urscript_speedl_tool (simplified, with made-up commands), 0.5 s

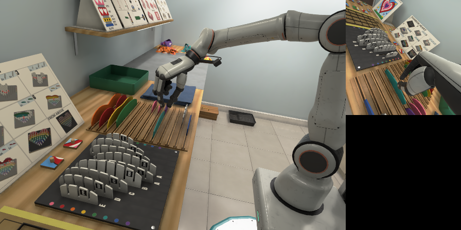R 14 355 779, -9 100 -4, -93 -10 -36, 0, tips 22 52 176, 23 82 178, 9 62 105, -14 57 93, -31 56 85. Base. Camera 1302, 5 46 89, 99 -12 0

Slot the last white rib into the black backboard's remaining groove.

speedl(in_tool([-0.072, -0.141, -0.008, 0.00, -0.05, 0.69]), a=5)
rq_move(255)
set_thumb([0.000, 0.000, 0.000])
set_index([0.000, 0.000, 0.000])
set_middle([0.000, 0.000, 0.000])
set_ring([0.000, 0.000, 0.000])
set_little([0.000, 0.000, 0.000])
set_base([0.000, 0.000, 0.000])
